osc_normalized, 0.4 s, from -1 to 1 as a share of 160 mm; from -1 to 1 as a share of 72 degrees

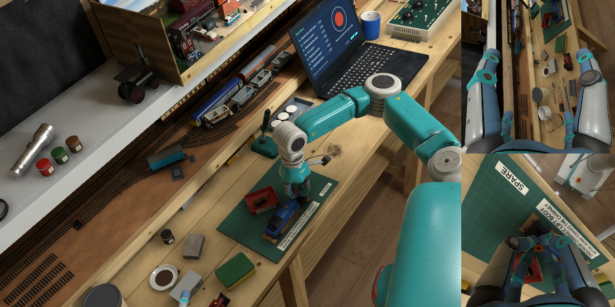R 435 -301 69, 0 0 -100, 32 95 0, 7, tips 0 -8 123, 9 0 122, 0 11 122, -11 0 122. L 446 269 347, 39 -76 -52, -91 -24 -34, 126, tips 0 73 123, 73 0 123, 0 -73 123, -73 0 123. Base. Camera 84 495 1090, 41 -60 -68, -90 -38 -20

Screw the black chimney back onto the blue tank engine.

[-0.005, 0.000, 0.008, 0.000, 0.000, 0.103, 0.82, 0.000, -0.075, 0.033, 0.092, 0.000, 0.045, 0.006, 0.099, 0.046, -0.097, 0.000, 0.045, 0.000, 0.000, 0.000, 0.000, 0.000, 0.000, -1.00, 0.000, 0.000, 0.000, 0.000, 0.000, 0.000, 0.000, 0.000, 0.000, 0.000, 0.000, 0.000, 0.000, 0.000, 0.000]
